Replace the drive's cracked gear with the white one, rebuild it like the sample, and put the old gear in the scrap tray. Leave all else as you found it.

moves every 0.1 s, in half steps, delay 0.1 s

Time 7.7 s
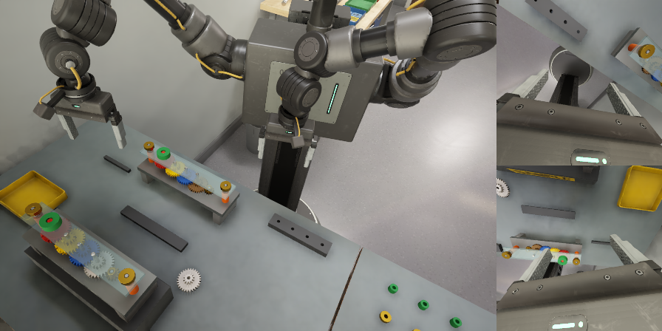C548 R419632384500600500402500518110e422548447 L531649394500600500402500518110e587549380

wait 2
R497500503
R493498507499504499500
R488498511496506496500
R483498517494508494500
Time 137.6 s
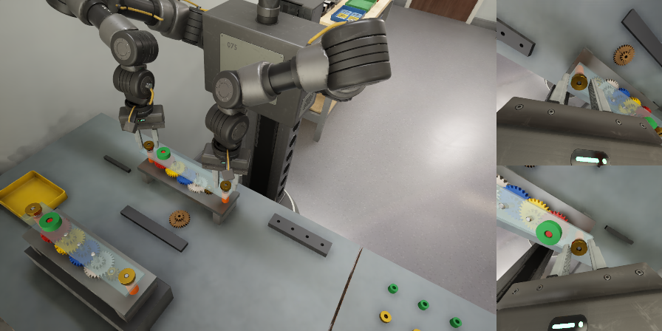C548 R436665416500600500406500466037e395575456 L495665382500600500400500498037e547563370

R500500500500386500500 L501500501500386500500
R501500501500382500500 L501500501500382500500
R501500501500380500500e507490502 L500500500500380500500
R500500500500380500500 L499500499500380500500
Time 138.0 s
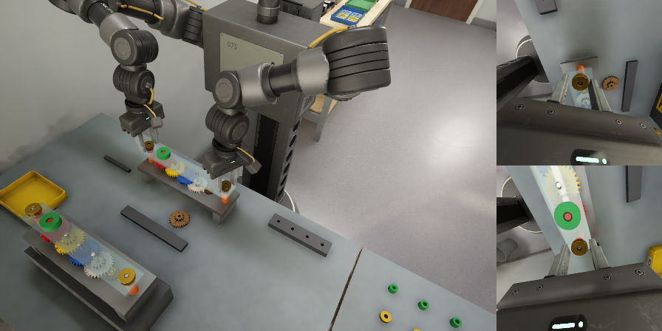C548 R436665416500600500462500408037e396573456 L495665382500600500434500425037e548565369

R500498500500380500500 L500500500500380500500e500506497
R500500500500380500500 L501500501499380499500
R500500500500380500500e508486503 L499498501499380499500
R500500500500380500500 L499500501500380500500
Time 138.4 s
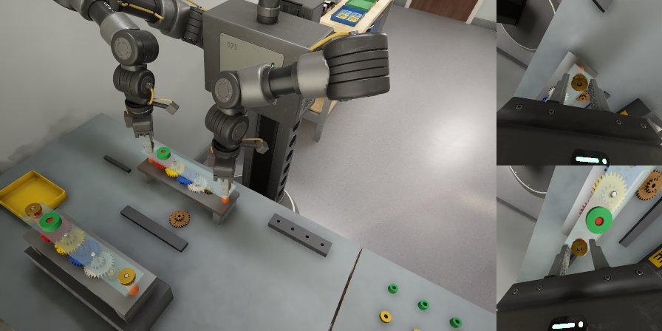C548 R436665416500600500535500406037e396572456 L495665382500600500503500400037e548566368

R500498500500380500500 L501500499500380500500
R500500500499378499500 L501500499500380500500e503506494
R500500500499380499500 L500500500499380499500
R499500501500380500500e508486503 L499500501497380500500
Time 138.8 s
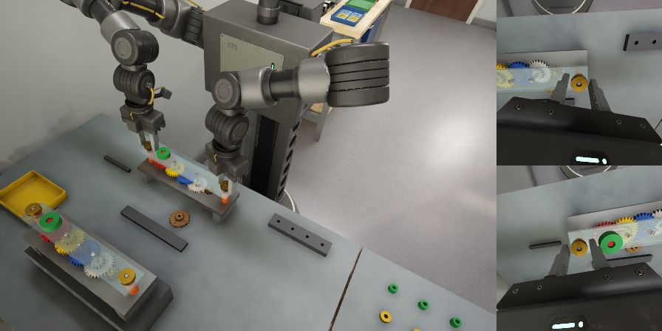C548 R436665415500600500594500466037e398570457 L495665382500600500577500436037e548568366

R499500501500382500500 L499500501499380501500
R501498499500382500500 L501500499500380500500e503508494
R503500500500382500500 L503500500500382500500
R500500500500380500500e510486502 L501500501500380500500
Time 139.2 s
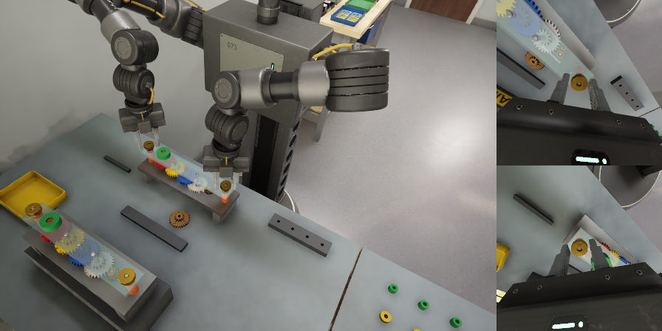C548 R436665415500600500588500547037e399567457 L495665382500600500599500517037e549570365

R499500501500378500500 L499500501500380500500
R500498500500378500500 L500500500500380500500e499508496
R503500500500382500500 L500500500500382500500
R500500500500382500500 L500500500500380500500
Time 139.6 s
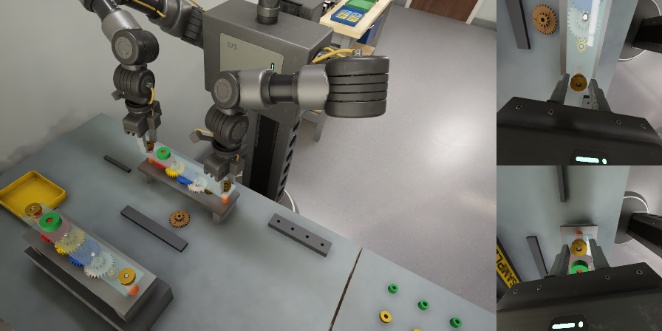C548 R436665415500600500511500599037e401565457 L495665382500600500543500590037e549572364

R499500501500380500500e508488503 L500500500500380500500e499508496
R500498500500388500500 L500498500500388500500
R500498500500428500500 L501498501500428500500
R501500501500470500500 L501500501500470500500
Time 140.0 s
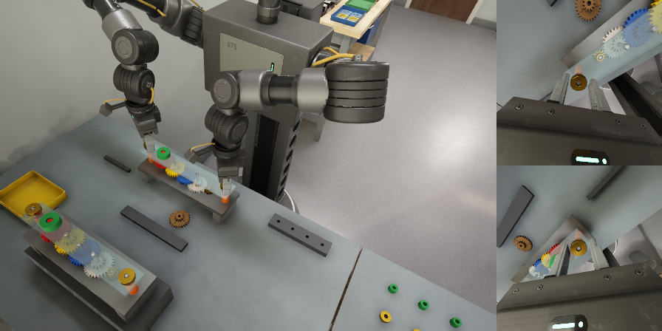C548 R436665416500600500442500582037e403563458 L495665382500600500472500596037e549574363

R500500500
hold
R500500500500502500463 L500500500500502500463
hold
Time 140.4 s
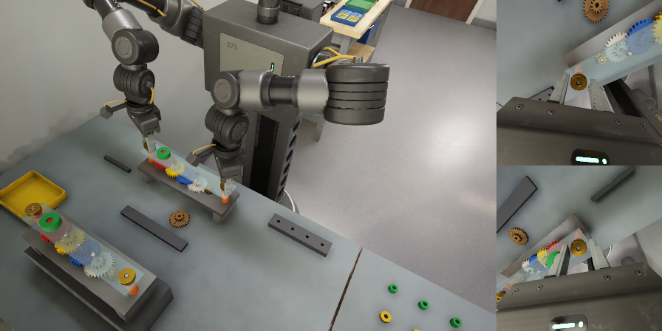C548 R436665416500600500440500580037e403563458 L495665382500600500469500595037e549574363

L500500500500500500500
hold
hold
hold
R499500501501508499500 L499500501500508500500
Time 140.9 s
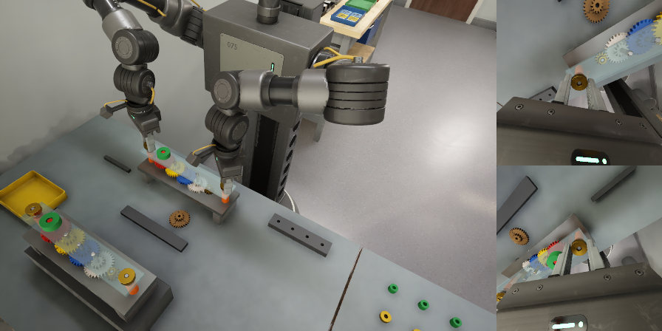C548 R436665415500600500440500580029e403563458 L495665382500600500470500595028e549574363

R499500501501548499500 L499500501500548500500
R499500501500592500500e496506499 L499500501500592500500e500490506
R499500501500618500500 L500500503500618500500
R499500501500624500500 L500500503501624499500
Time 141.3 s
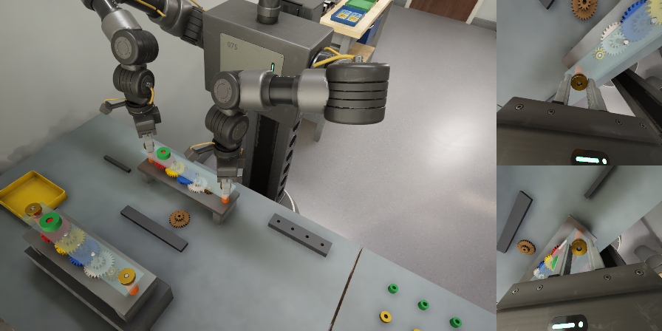C548 R436665415500600500469500595029e402564458 L495665382500600500501500600028e549573363

R499500501500622500500e494508497 L500500503501624499500e498490507
R499500501500622500500 L500500503500624500500
R499500501500622500500 L500500503501624499500
R499500501500622500500 L500500503501624499500e498490507
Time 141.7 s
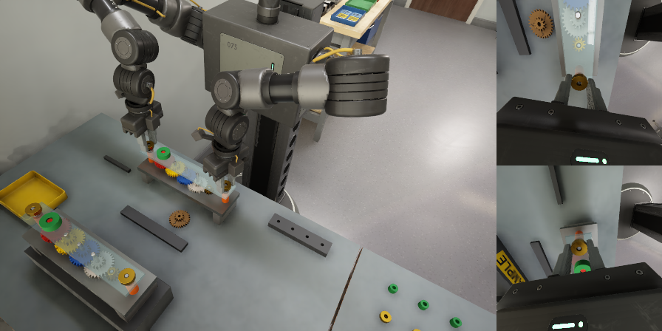C548 R436665415500600500562500579028e400566457 L495665381500600499584500555028e549571364

R500500503500624500500e496508499 L500500503501624499500
R500500503500624500500 L500500503501624499500
R500500503500622500500 L501500504501624499500
R500500503500622500500e494510497 L501500504500622500500e497488508
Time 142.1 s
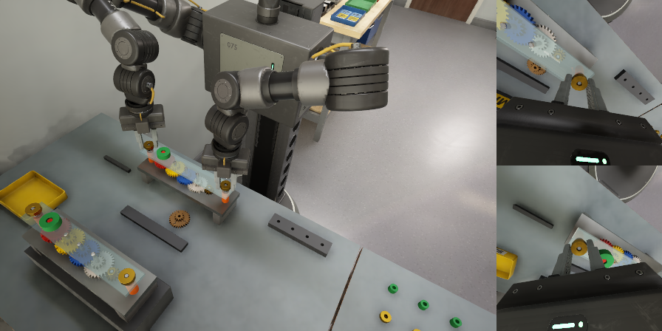C548 R436665415500600500600500502028e398569457 L495665381500600500595500470028e548569366

R500500503500622500500 L501500504500622500500
R500500503500622500500 L501500504501622499500
R500500503500624500500e494508500 L501500504501624499500e497490508
R500500503500622500500 L501500504501622499500
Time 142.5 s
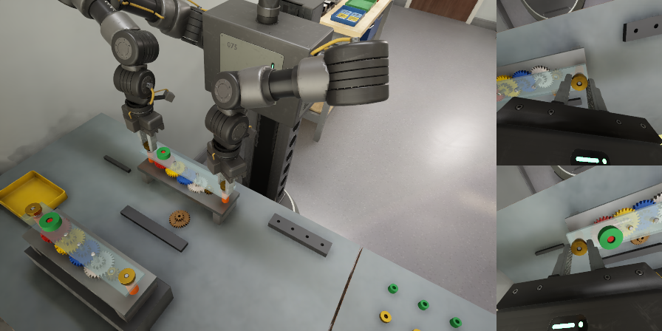C548 R436665415500600500566500425028e397571457 L494665382500600500538500408028e548567367

R500500503500620500500 L503500503500622500500
R501500501500622500500e493510498 L501500501500624500500e498490507
R501500501500622500500 L501500501501622499500
R501500501500624500500 L501500501501622499500
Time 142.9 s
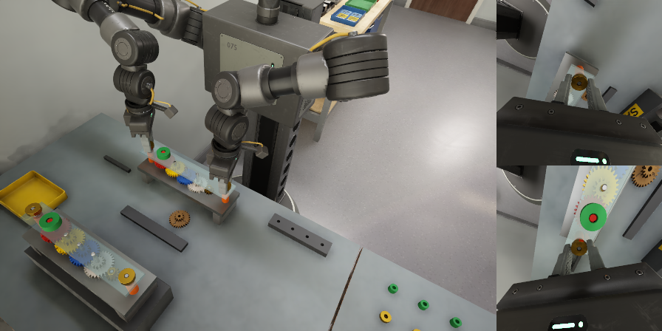C548 R436665415500600500497500400028e396572456 L494666382500600500464500407028e548565368

R501500501500622500500e494508500 L501500501501622499500e497488508
R501500501500622500500 L501500501501624499500
R501500501500622500500 L501500501501622499500
R500500500499614501500e496506499 L501500501501614499500e494490508
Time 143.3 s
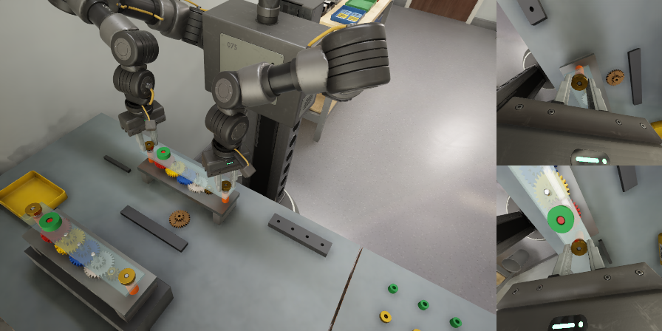C548 R436665415500600500421500438028e395574456 L495666382500600500405500468028e547563370

R500500500499574501500 L501500501501574499500
R500500500500530500500 L501500501500530500500
hold
hold
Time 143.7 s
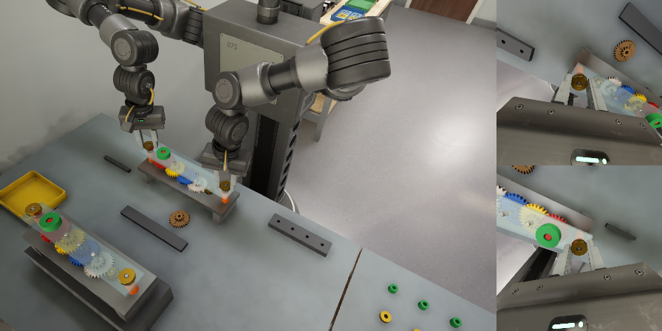C548 R436665415500600500401500489029e394576456 L495666382500600500403500522028e547562371

R500500500500488500514 L500500500500488500514
R500500500500470500509 L500500500500470500509
R500500500500436500500 L500500500500434500500
R500500500500402500500e506488503 L500500500500402500500
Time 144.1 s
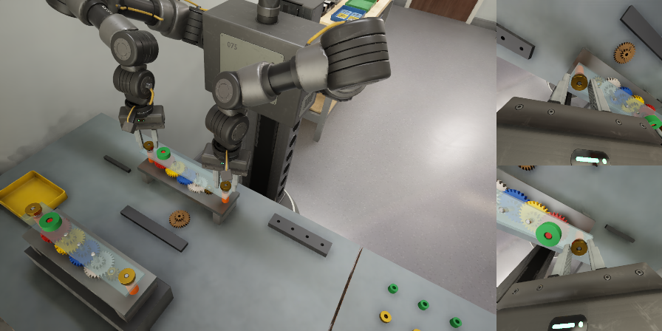C548 R436665415500600500402500480037e394575456 L495666382500600500401500514042e547562371

R501500501500384500500 L500500500500384500500
R501498501500382500500 L500498500500382500500e500506497
R501498501500380500500 L500498500499380499500
R499500501500378500500 L499500501499380499500
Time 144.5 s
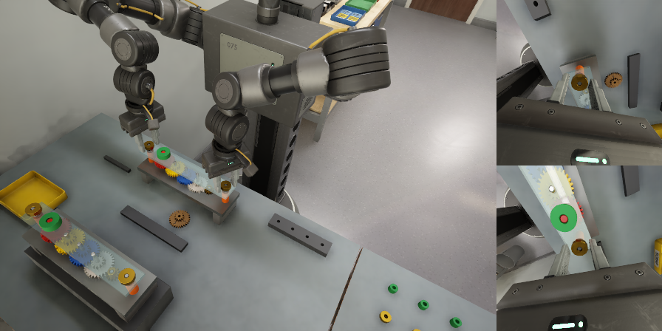C548 R436665415500600500452500412038e396573456 L495666382500600500426500433037e547564369

R499500501500380500500e506488503 L500500503500380500500
R500500500500380500500 L500500500500378500500
R501500499500380500500 L501500499499380501500e501506496
R500500500500380500500 L501500499499380501500
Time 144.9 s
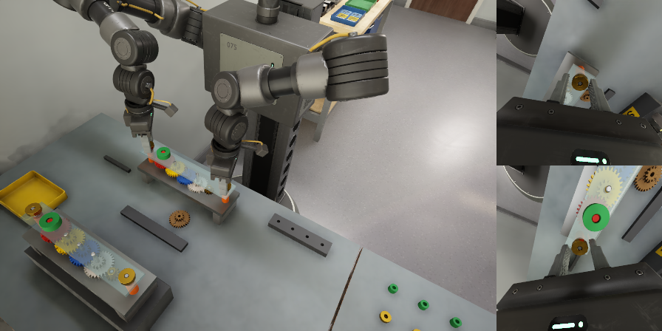C548 R436665416500600500524500403038e397572456 L494665382500600500491500400037e548566368

R500500500499380499500e507486504 L500500500500380500500
R500500500499380499500 L499500501500380500500
R500498500500378500500 L500500500500380500500e499508496
R500500500500380500500 L501500501500380500500
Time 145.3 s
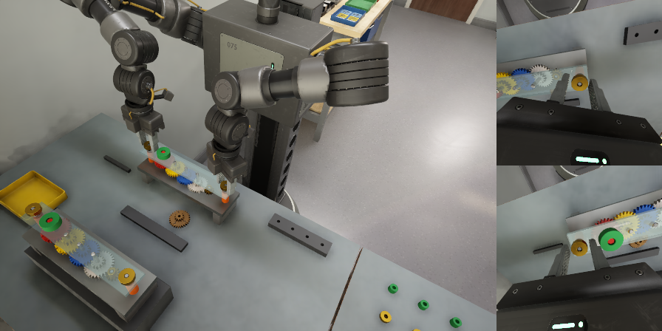C548 R436665416500600500589500455038e398569457 L494666382500600500569500428037e548568366

R500500500500380500500 L501500501500378500500
R500500500500380500500e508488503 L500500500500380500500e499508496
R500498500500380500500 L500500500499382499500
R500498500500380500500 L500498500500380500500
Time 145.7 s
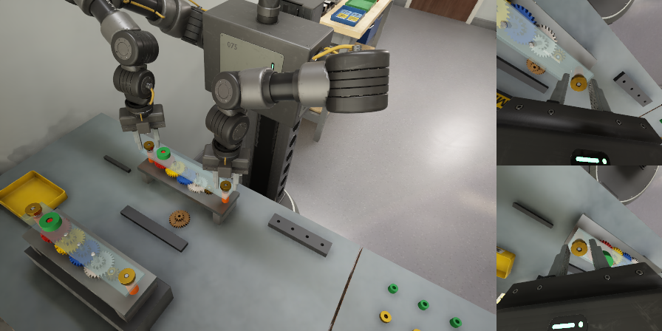C548 R436665415500600500588500547038e400567457 L495666382500600500599500515037e548570365

R501500501500380500500 L500500503500378500500e500508494
R500500500500380500500 L500500500500380500500
R500500500500380500500e508486503 L500500500500382500500
R500500500500380500500 L500500500500380500500
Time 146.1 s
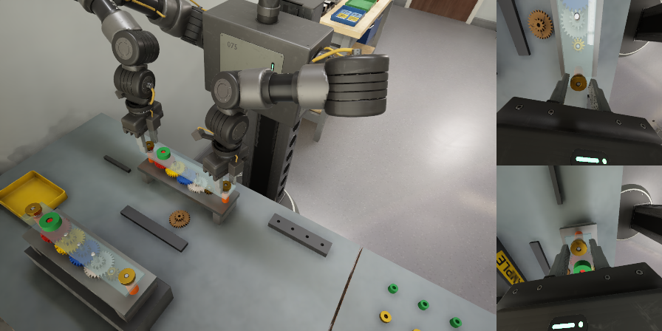C548 R436665416500600500533500595038e400566457 L495666382500600500562500578037e549572364

R499500501500380500500 L500500500500380500500e500508497
R500500500500388500500 L500500500500388500500
R500500500500428500500 L500500500500428500500
L500500500500472500500
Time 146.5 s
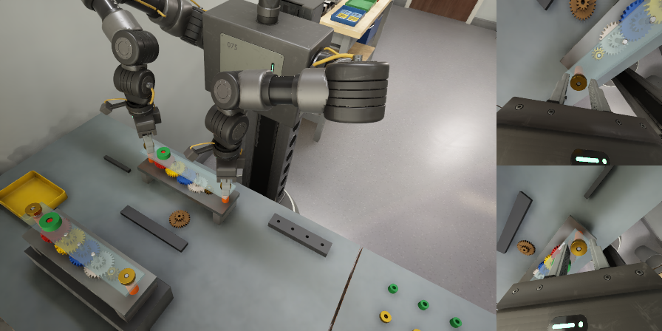C548 R436665416500600500445500583038e402563458 L495666382500600500476500597037e549574363

hold
L500500500500500500500
hold
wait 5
R500500500500500500463 L501500501500500500463
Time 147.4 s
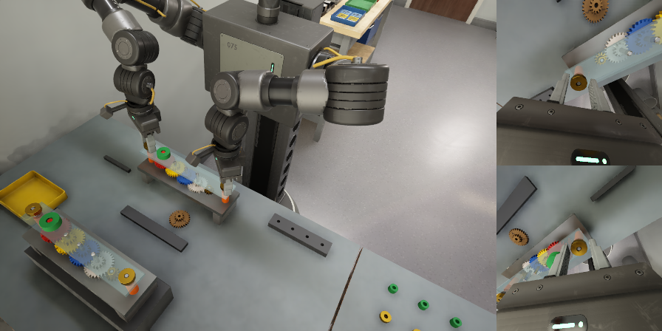C548 R436665415500600500441500581038e402563458 L495666382500600500471500596037e549574363

hold
hold
hold
hold
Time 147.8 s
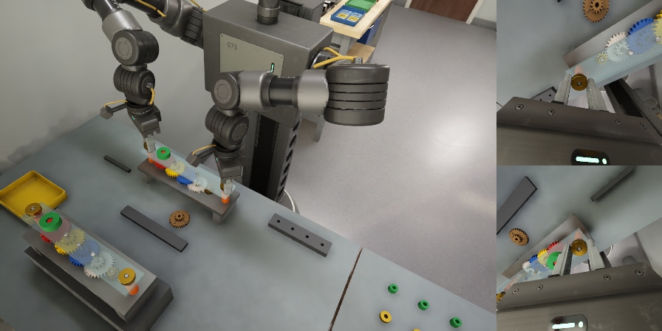C548 R436665415500600500441500581029e402563458 L495666382500600500471500596028e549574363

hold
R499500501500526500500e504498499 L499498501500526500500
R499500501500572500500 L499500501501572499500
R499500501500608500500 L499500501501608499500e497488506
R499500501500618500500 L500500503500620500500
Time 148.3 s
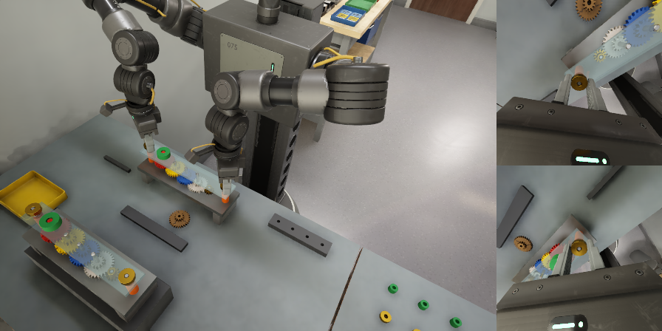C548 R436665415500600500460500592029e402563458 L495666382500600500492500600028e549574363

R501500501500622500500 L500500503501624501500
R501500501500622500500e493510498 L500500503503622500500e500490506
R500500503500624500500 L500500503501624499500
R500500503500624500500e494508500 L500500503500624500500
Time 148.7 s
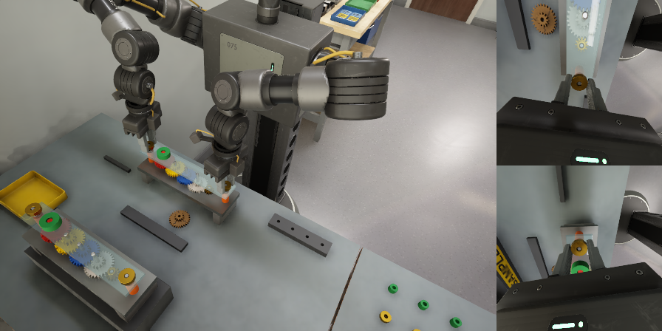C548 R436666415500600500543500590029e400566457 L495666382500600500570500571028e549572364

R500500503500624500500 L500498503500624500500
R500500503500622500500 L500500503500622500500e496490507
R500500503500624500500 L500500503500624500500
R500500503500622500500e493510498 L501500504500622500500
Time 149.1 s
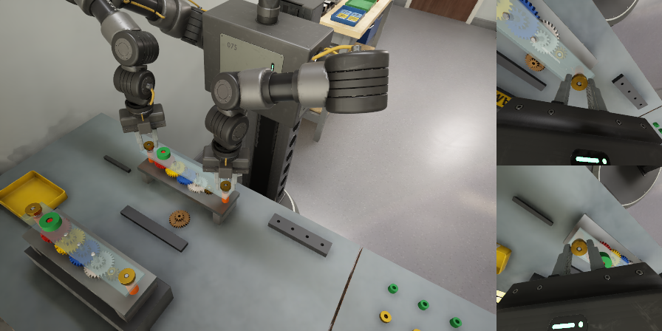C548 R436666415500600500599500514029e398569457 L495666381500600500598500480028e548569366

R500500503500622500500 L501500504501622499500
R500500503500622500500e494508500 L501500504501622499500e497488508
R500500503500622500500 L501500504500622500500
R501500501499622501500 L501500504500624500500
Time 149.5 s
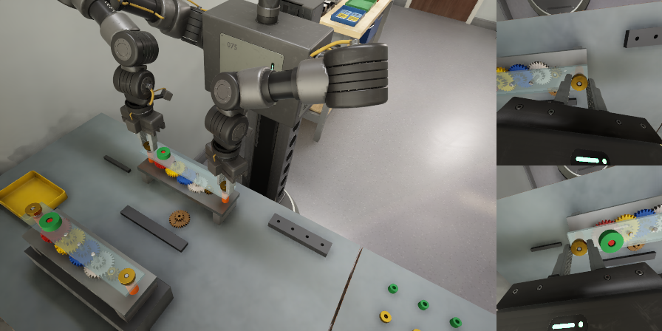C548 R436666415500600500574500433029e397571457 L494666382500600500548500412028e548567367

R501500501499622501500e496510499 L501500504500622500500e498490507
R501500501500622500500 L503500503501622499500
R501500501499624499500 L501500501501624499500
R501500501500624500500e494508500 L501500501501624499500e497488508
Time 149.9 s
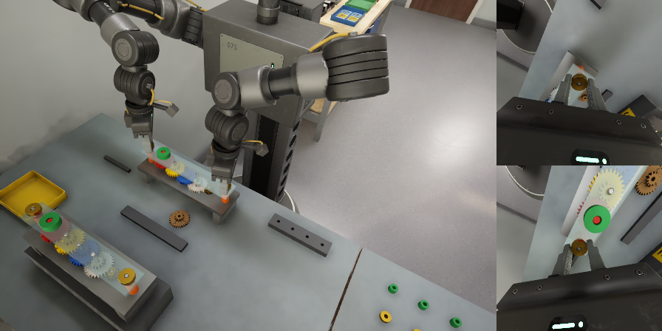C548 R436666415500600500508500400029e396572456 L494666382500600500474500403028e548566368

R501500501500620500500 L501500501501620499500
R501500501500620500500 L501500501501620499500
R501500501500622500500e493510498 L501500501501622499500
R501500501500622500500 L501498501501622499500
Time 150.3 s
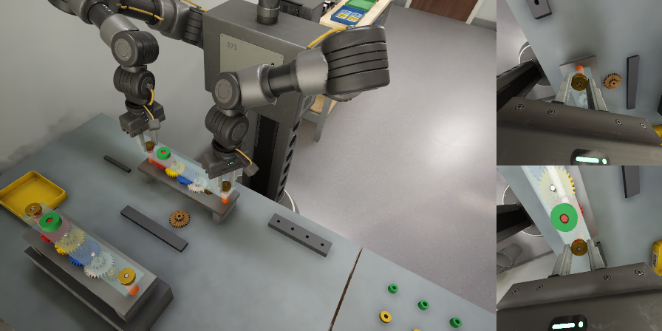C548 R436666415500600500421500438029e395575456 L495666382500600500405500468028e547563370

R501500501500596500500 L501498501500596500500e496488510
R501500501500548500500 L501498501500548500500
R501500501500514500500 L501498501500514500500
hold
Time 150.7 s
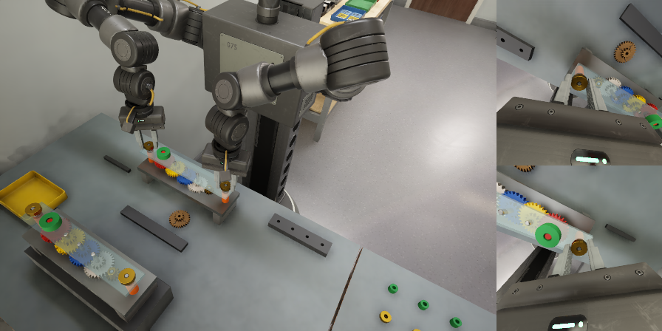C548 R436666415500600500401500487029e394576455 L495666382500600500402500521028e547562371

hold
R500500500500488500514 L500498500500488500514
R500500500500470500508 L500498500500470500509
R500500500500436500500e504490501 L500498500500436500500
